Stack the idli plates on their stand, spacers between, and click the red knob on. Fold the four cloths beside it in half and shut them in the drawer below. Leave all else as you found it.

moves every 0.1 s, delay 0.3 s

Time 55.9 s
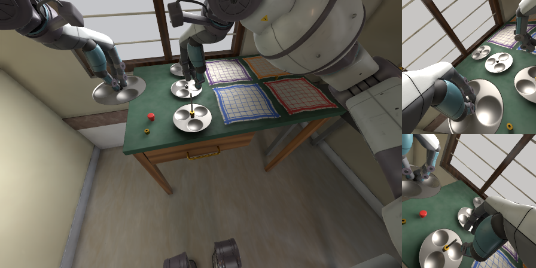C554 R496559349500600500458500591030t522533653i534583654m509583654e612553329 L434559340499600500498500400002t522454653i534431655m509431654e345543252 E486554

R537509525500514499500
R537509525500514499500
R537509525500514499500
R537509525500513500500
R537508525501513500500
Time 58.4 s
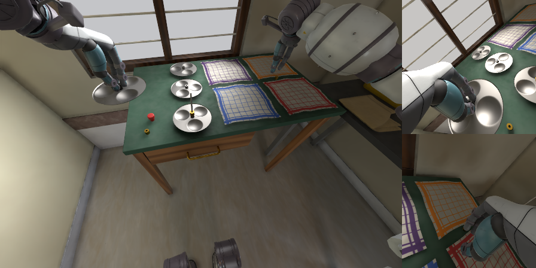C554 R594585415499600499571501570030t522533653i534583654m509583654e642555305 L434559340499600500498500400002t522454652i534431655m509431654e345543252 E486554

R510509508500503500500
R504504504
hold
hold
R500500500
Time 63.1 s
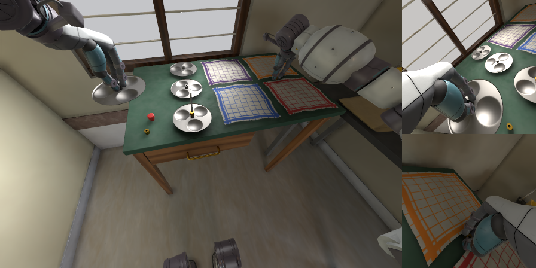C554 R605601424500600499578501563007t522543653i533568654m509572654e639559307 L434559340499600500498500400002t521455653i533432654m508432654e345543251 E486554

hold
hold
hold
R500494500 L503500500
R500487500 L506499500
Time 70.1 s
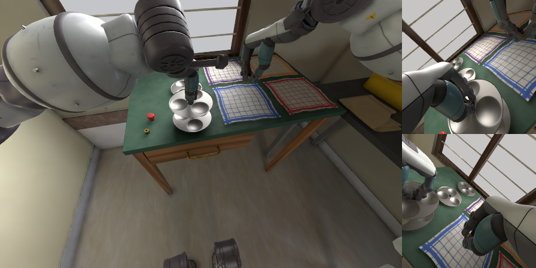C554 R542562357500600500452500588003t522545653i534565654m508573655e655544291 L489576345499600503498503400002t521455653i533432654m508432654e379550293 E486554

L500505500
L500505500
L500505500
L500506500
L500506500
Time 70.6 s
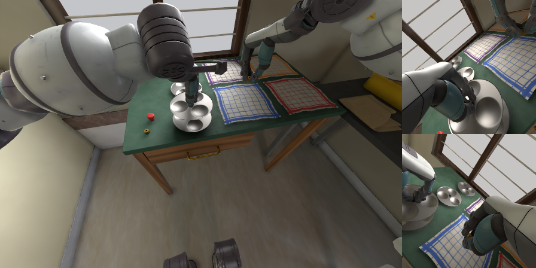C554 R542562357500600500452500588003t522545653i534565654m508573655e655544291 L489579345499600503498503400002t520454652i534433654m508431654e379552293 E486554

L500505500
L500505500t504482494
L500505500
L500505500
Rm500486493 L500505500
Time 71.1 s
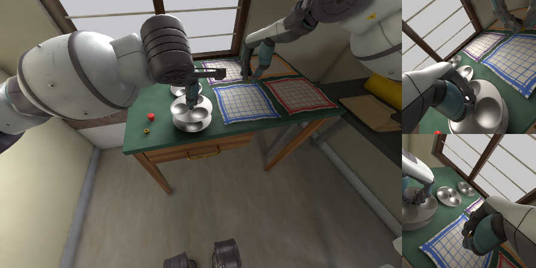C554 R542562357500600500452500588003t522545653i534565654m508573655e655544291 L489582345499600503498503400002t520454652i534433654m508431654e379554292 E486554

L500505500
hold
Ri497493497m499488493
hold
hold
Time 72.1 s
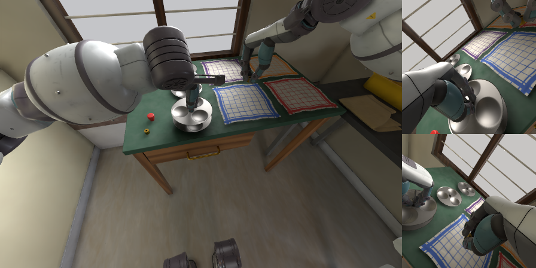C554 R542562357500600500452500588004t521545653i533565654m509573654e655544291 L489586345499600503498503400002t521454653i534433654m508431654e379556292 E486554

L500502500
L500502500
Lt505481494
L500501500
L500502500
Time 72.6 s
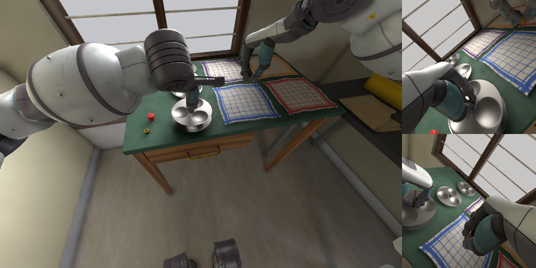C554 R542562357500600500452500588004t521545653i533565654m509573654e655544291 L489587345499600503498503400002t521454653i534433654m508431654e379557292 E486554

L500502500
L500502500
hold
L500502500
Rt502518493m499487494 L500503500
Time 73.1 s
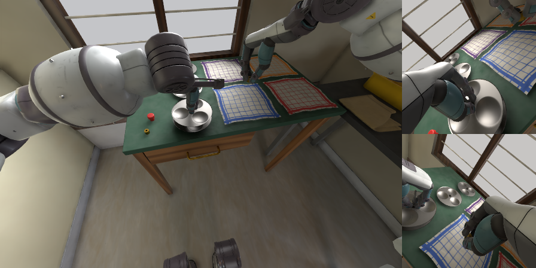C554 R542562357500600500452500588004t521545653i533565654m509573654e655544291 L489588345499600503498503400002t521454653i534432654m508431654e379557291 E486554

L500500500
hold
hold
hold
hold
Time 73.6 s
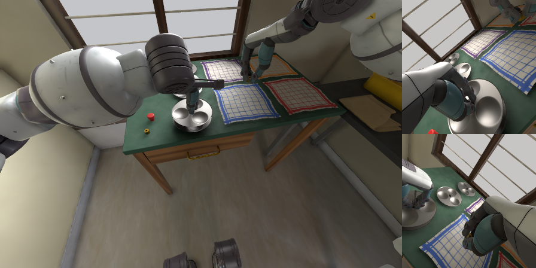C554 R542562357500600500452500588004t521545653i533565654m509573654e655544291 L489588345499600503498503400002t521454653i534432655m508431654e379558291 E486554

hold
Lt503486495i497510496m500505498
Lt501495499i499503499m500502500
Lt500501500i500499500m500499500
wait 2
Lt500501500i500500499m500499500
Lt500503500i500497500m500497500
Lt501507500i500491500m500492500
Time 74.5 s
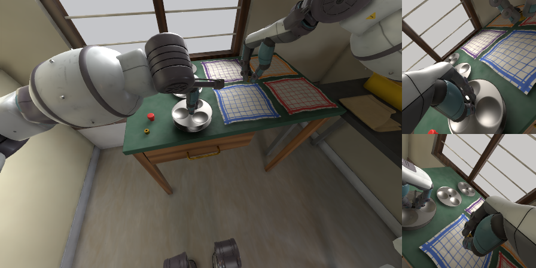C554 R542562357500600500452500588004t522545652i533565654m509573654e655544291 L489588345499600503498503400005t521456653i534430655m508430654e379558291 E486554

Lt501512500i499487500m500487500
Lt501514500i499489500m501489500
Lt500511500i499495500m501495500
Lt500507500
hold
Lt500501500
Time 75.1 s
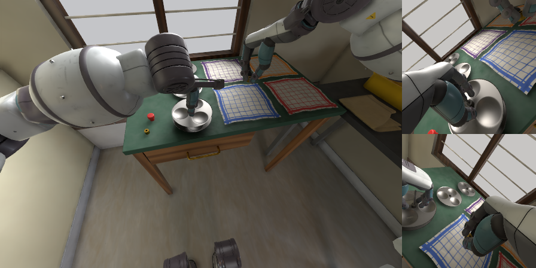C554 R542562357500600500452500588004t522545652i533565654m509573654e655544291 L489588345499600503498503400029t522467653i534418655m508417654e379558291 E486554

Lt499499500
Lt499498500
Lt499497500
Lt500497500
Lt500497500
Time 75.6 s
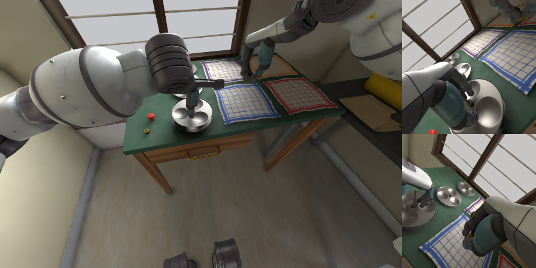C554 R542562357500600500452500588004t522545652i533565654m509573654e655544291 L489588345499600503498503400036t522473653i533416655m509416654e379558291 E486554

Lt500497500
hold
L499499500t500498500
L499493500
L500486500t500499501
L501476500
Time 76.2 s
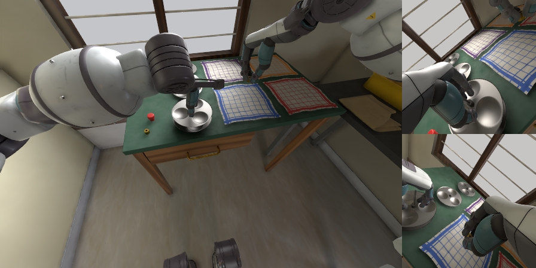C554 R542562357500600500452500588004t522545652i533565654m509573654e655544291 L489588345499600503498503400031t521468653i533416655m509416654e379558291 E486554

L501467500
L500460500e504474508
L499457500t500500499
L494459498499501501500
L488465496499503500500
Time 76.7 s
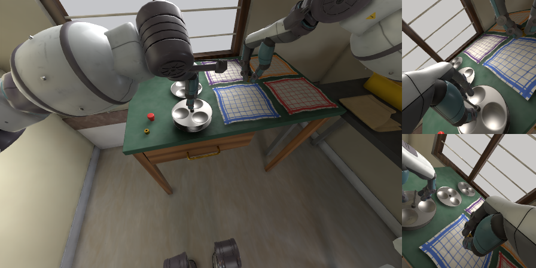C554 R542562357500600500452500588004t522545652i533565654m509573654e655544291 L489576345500600503498503400030t521467654i533416655m509416654e380553293 E486554

L478480492499508500500
L468494489499513500500e465500469
L461502487499515500500e457506459
L458504486499515499500e456509453
L458506485499515499500e460510451
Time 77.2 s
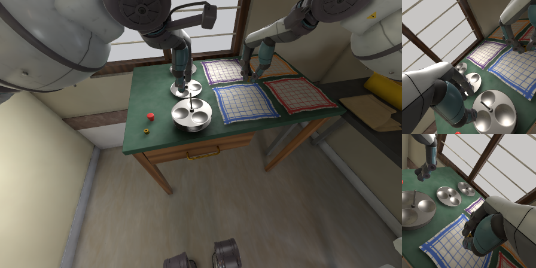C554 R542562357500600500452500588004t522545652i533565654m509573654e655544291 L482559342499600502489502401030t521467653i533416655m509416654e376543292 E486554

L459506486499515500500e462508450
L459506486499515500500
L459507486499515500500
L463510488499515500500
L469516490499514500500
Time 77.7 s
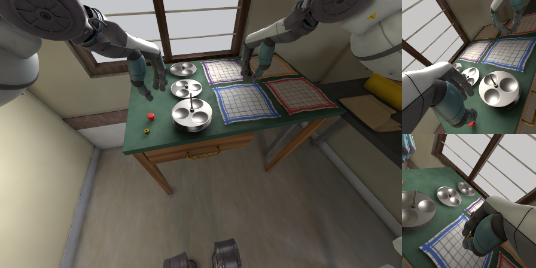C554 R542562357500600500452500588004t522545652i533565654m509573654e655544291 L461562334499600501462501408030t521467653i533416655m509417654e354546267 E486554

L480527494499512500500
L490538497499510500500
L496543499499509500500e496515484
L499543500499508500500e497514487
L500538500500507500500
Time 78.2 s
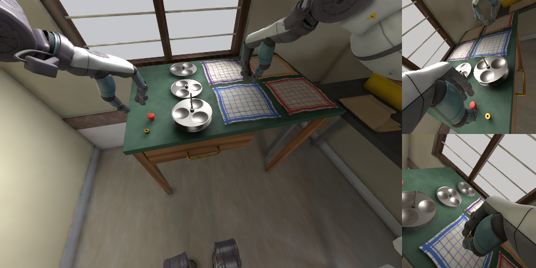C554 R542562357500600501452500588004t522545652i533565654m509573654e655544291 L445571329499600500440500420030t521467653i533416655m509417654e343551245 E486554

L500533500500506500500
L500524500500504500500
Rt503518494m499486493 L500515500500503500500
L500507499
hold
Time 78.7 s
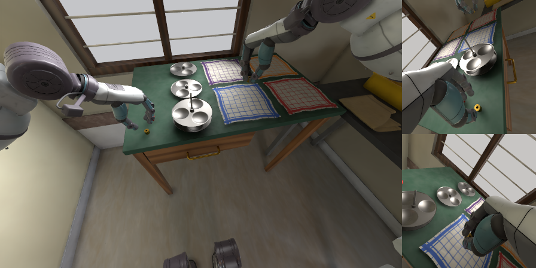C554 R542562357500600500452500588004t522545652i533565654m509573654e655544291 L445592329499600500429499429030t521467653i533416655m509417654e342559239 E486554

L500500500
hold
Lt500499500i500502500m500501500
L500501500t500498500i500501500
L500503500t501492499i500504499m500503499
L500504500t500501500i501500500m500499500
L500505500t500496499i500503499m500502499
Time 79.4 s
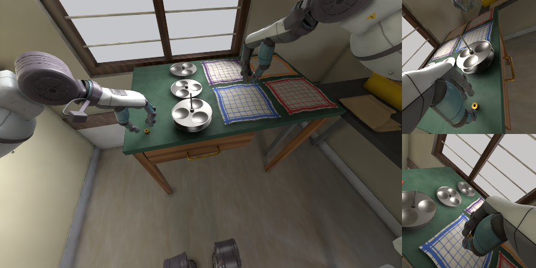C554 R542562357500600500452500588004t523545653i533565654m509573654e655544291 L445594328499600500428499431030t521467653i533417655m509417654e342561238 E486554

L500506499t499503501i500499501m500500501
L500506499
L500506499
L500506500t500501500
Rt501518494m499487494 L500506500
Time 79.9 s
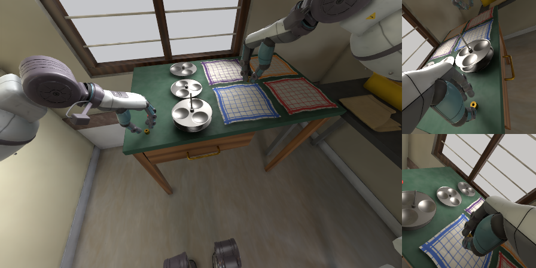C554 R542562357500600500452500588004t523545653i533565654m509573654e655544291 L444597328499600500428499431023t522463652i534420654m509419654e342562237 E486554

L500504500
L499503500
L499502500
L500502500
L500502500
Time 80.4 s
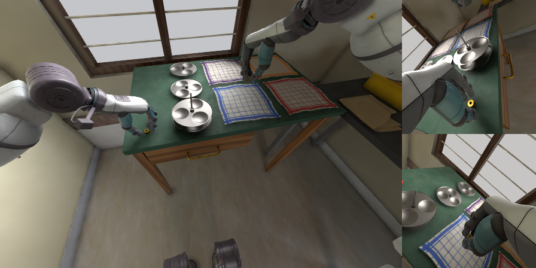C554 R542562357500600500452500588004t522545653i533565654m509573654e655544291 L445600328499600500428499431027t521466653i534418655m509418655e342563237 E486554

L500502500
L500502500
hold
L500502500
hold
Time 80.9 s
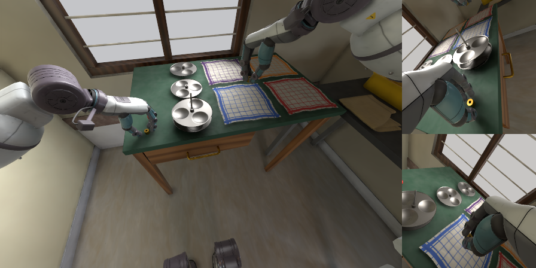C554 R542562357500600500452500588004t522545653i533565654m509573654e655544291 L444601328499600500428499431027t521466653i534418655m509418655e342563236 E486554

hold
hold
Lt500497500i500505500m500503500
Lt500495500i500507500m500505500
Li500507499m500505500
Rt500518494m499486494 Lt500496500i500507499m500505500
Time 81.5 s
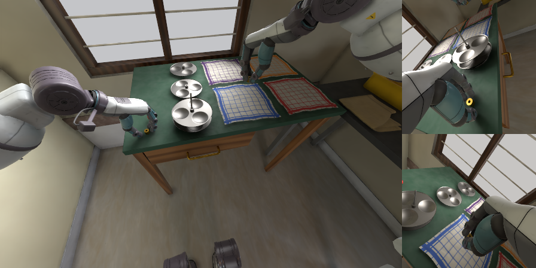C554 R542562357500600500452500588004t522545653i533565654m509573654e655544291 L444602328499600500428499431027t521466653i534418655m509418655e342564236 E486554

Lt500496500i500506500m500505500
Lt500496500i500505500m500505500
Lt500501500m500506500
Lt500501500i500500499m500506500
Lt501492498i499504499m500502498
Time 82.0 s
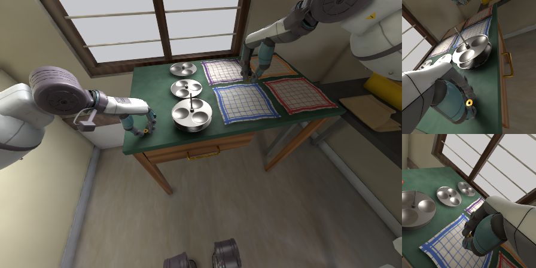C554 R542562357500600500452500588004t522544653i533565654m508572654e655544291 L444602328499600500428499431012t521460653i534428655m509426655e342564236 E486554

Lt502483496i499507498m499503497
Li499506498
Lt501485495i498507497m499506497
hold
Lm500507497
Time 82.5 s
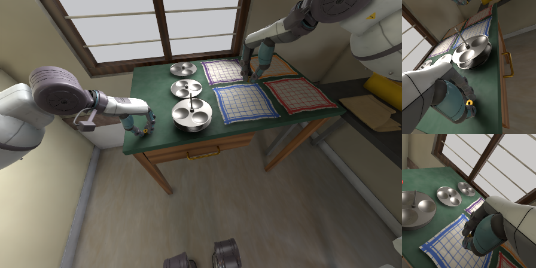C554 R542562357500600500452500588004t522544653i533565654m508572654e655544291 L444601328499600500428499431008t522458653i534431655m509429654e342564236 E486554

Li499508497
hold
hold
hold
R496500499 L500496500
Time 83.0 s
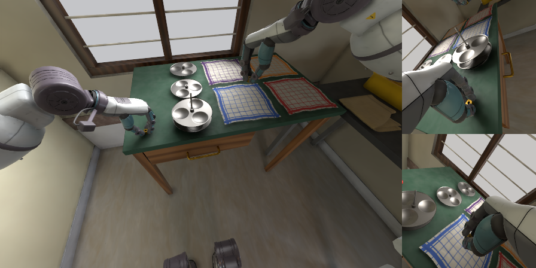C554 R542562357500600500452500588004t522544653i533565654m508572654e655544291 L444602328499600500428499431006t521457653i534431654m509429654e342564236 E486554

R492500498 L500490500
R486499497 L500482500e498490503
R480499495 L499475500
R476499494 L498471502
R474500494t499518494 L497470504
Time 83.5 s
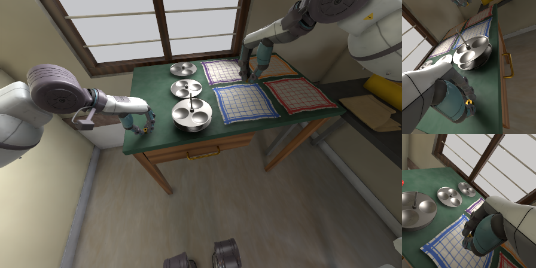C554 R540562357500600500452500588004t522544653i533565654m508572654e654545292 L444600328499600500428499431006t521457653i534431654m509429654e342563237 E486554

R474500494 L496475505500495500500
R474500494 L496480505500489499500
R475499493 L496485505500486499500
R475499493 L495485506500485500500t502487496
R474500494 L494484506500485500500
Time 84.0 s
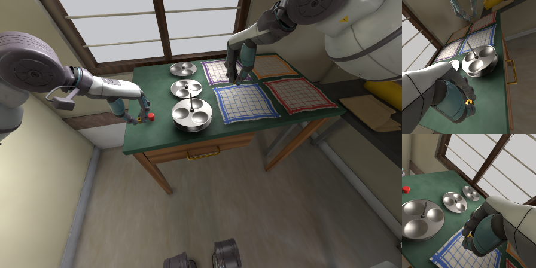C554 R528562354500600500452500588004t521544653i533565653m508572654e645549303 L443585330499600500430500429006t521457653i534431654m509429654e342557239 E486554

R474500494 L494484507500485500500
R474499494 L493484508500485500500t502485495i497508497e501490507
R474499493 L493483508500485500500e501489508
R474500494e476500518 L493483508500485501500m499508497
R474500494 L493483508500485501500
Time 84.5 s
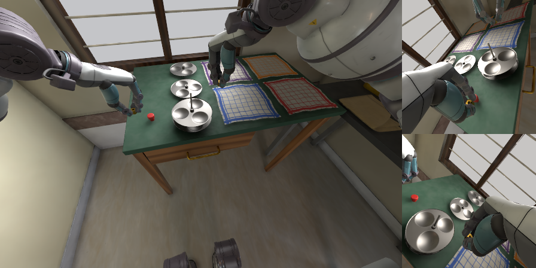C554 R514562350500600500452500588004t521544653i533565653m508572654e632551315 L440577333500600500452500412006t521457653i534431654m509429654e342554241 E486554

R475500494 L493483508501485500500i498509497
R476502494 L493484508501485500500t502483495i498510497m500508496
R478503495 L494485507500487500500
R482504495 L496487506500489500500t502482494i498511496m500509496
R487505497 L497491504500492501500t502481494
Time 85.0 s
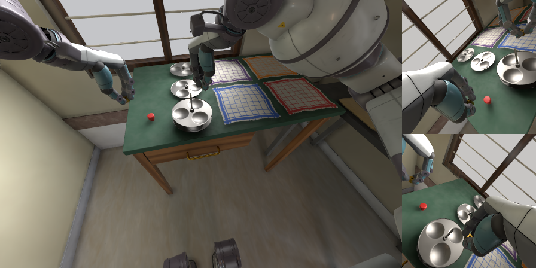C554 R500562347500600500452500588004t521544653i533565653m508572654e619552325 L436568337501600500479500402006t521457653i533431654m508429654e343549246 E486554

R492504498 L498494503500495501500
R496502499 L499497502
L500499500500499500500
hold
L500500500
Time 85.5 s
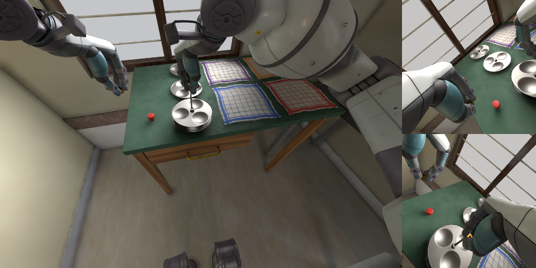C554 R491564345501600500452500588004t521544653i533565653m508572654e610554330 L434562340500600500497500400006t521457653i533432655m509429654e345547251 E486554

R500500500
R499502501
R498503502
R498504502
R499504500
R500504500
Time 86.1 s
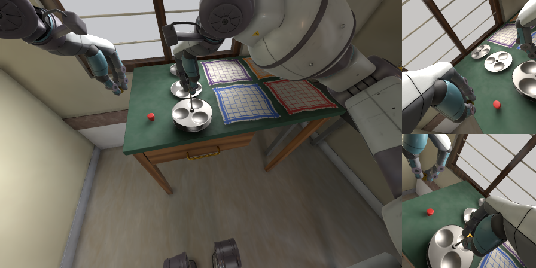C554 R491565345500600500452500588004t521544653i533565653m508572654e610554330 L434562340500600500498500400006t521457653i533432655m509429654e345547251 E486554

R501504500
R501504500
R500503500
R500503500
R500503500
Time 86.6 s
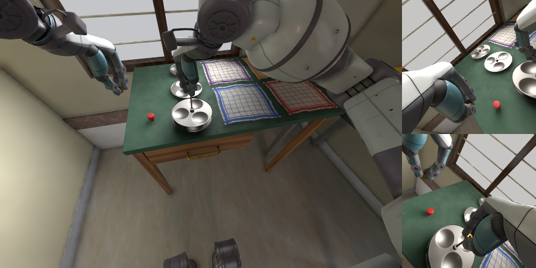C554 R490567346500600500452500588004t521544653i533565653m508572654e610555330 L434562340500600500498500400006t521457653i533432655m509429654e345547251 E486554

R500504500
R500504500
R500504500
R500504500
R500505500
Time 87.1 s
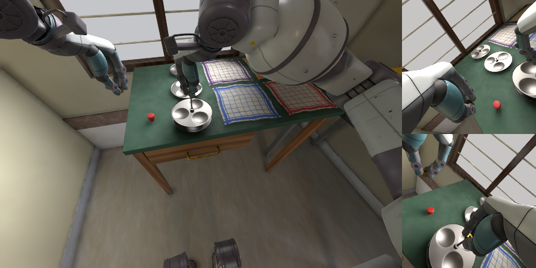C554 R490569346500600500452500588004t521544653i533565653m508572654e610556329 L434562340500600500498500400006t521457653i533432655m509429654e345547251 E486554

R500506500
R500506500
R500506500
R500506500
R500506500
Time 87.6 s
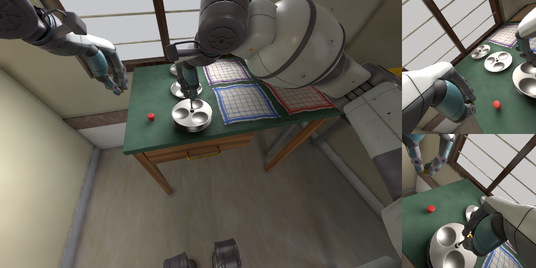C554 R490571346500600500452500588004t521544653i533565653m508572654e611558328 L434562340500600500498500400006t521457653i533432655m509429654e345547251 E486554

R500505500
R500505500
R500506499
R500506499
R500506500
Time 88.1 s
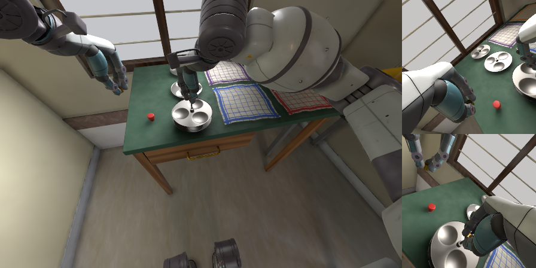C554 R490574346500600500452500588004t521544653i533565653m508572654e612559328 L434562340500600500498500400006t521457653i533432655m509429654e345547251 E486554

R500506500
R500506500
R500505500
R500505500
R500506500
